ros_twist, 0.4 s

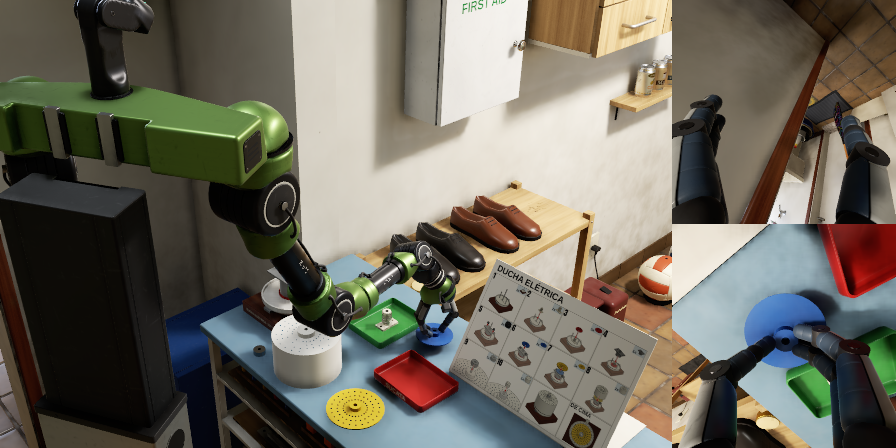R 608 -440 907, -2 1 -100, -55 83 2, 17, tips 0 -17 144, 12 19 146, -12 16 146. L 532 685 1112, 33 34 -88, -94 6 -33, 126, tips 0 75 145, 12 -74 147, -12 -74 147. Base. Camera -994 -765 2129, 82 30 -49, 34 -94 -2

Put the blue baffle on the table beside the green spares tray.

right_twist: {linear: {x: -0.001, y: 0.000, z: -0.041}, angular: {x: 0.00, y: 0.00, z: 0.00}}
right_gripper: {position: 0.003}
right_thumb: {thumb_x: 0.000, thumb_y: -0.006, thumb_z: 0.004}
right_index: {index_x: 0.000, index_y: 0.003, index_z: 0.001}
right_middle: {middle_x: 0.000, middle_y: 0.005, middle_z: 0.003}
left_twist: {linear: {x: 0.000, y: 0.000, z: 0.000}, angular: {x: 0.00, y: 0.00, z: 0.00}}
left_gripper: {position: 0.126}
left_thumb: {thumb_x: 0.000, thumb_y: 0.000, thumb_z: 0.000}
left_index: {index_x: 0.000, index_y: 0.000, index_z: 0.000}
left_middle: {middle_x: 0.000, middle_y: 0.000, middle_z: 0.000}
cmd_vel: {linear: {x: 0.000, y: 0.000}, angular: {z: 0.000}}
